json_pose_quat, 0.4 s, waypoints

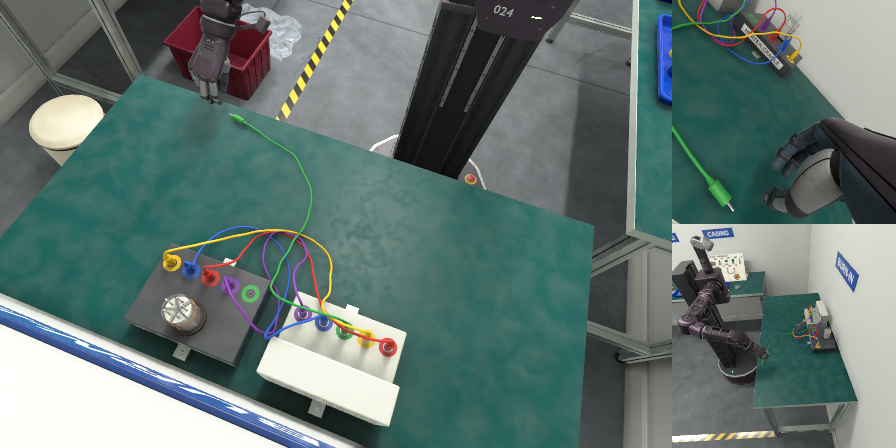R 333 -554 87, 0 -6 -100, 99 -15 1, 17, tips 12 25 104, 20 54 106, 5 54 105, -8 34 55, -18 33 50. Base. Camera 876 -210 713, -44 -5 -90, -23 97 6
{"arm": {"position": [0.333, -0.554, 0.087], "rotation": [0.022, 0.756, 0.653, -0.020], "gripper": 0.017, "thumb": [0.012, 0.025, 0.104], "index": [0.020, 0.054, 0.106], "middle": [0.005, 0.054, 0.105], "ring": [-0.008, 0.034, 0.055], "little": [-0.018, 0.033, 0.050]}, "base": [0.000, 0.000, 0.000]}

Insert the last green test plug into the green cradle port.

{"arm": {"position": [0.320, -0.567, 0.056], "rotation": [0.024, 0.756, 0.653, -0.021], "thumb": [0.013, 0.025, 0.104], "index": [0.020, 0.055, 0.105]}}
